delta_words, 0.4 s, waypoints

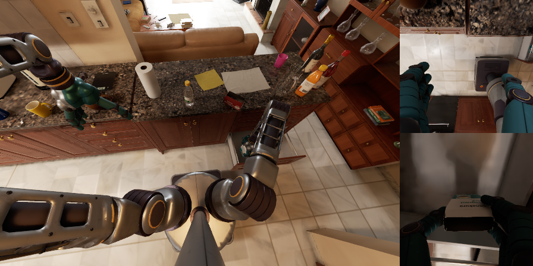R 502 1376 510, 6 100 0, 29 -2 -96, 107, tips 0 -65 232, 37 52 234, 0 71 235, -37 47 233. L -493 577 381, 0 100 0, 99 0 12, 202, tips 0 120 232, 37 -117 234, 0 -117 234, -37 -117 234. Camera 1715, 0 89 46, 100 0 0

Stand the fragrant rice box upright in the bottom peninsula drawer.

R left 1 down 28 tipaway 1 close 15t500518498i500499500m500473498r500500500 L right 0
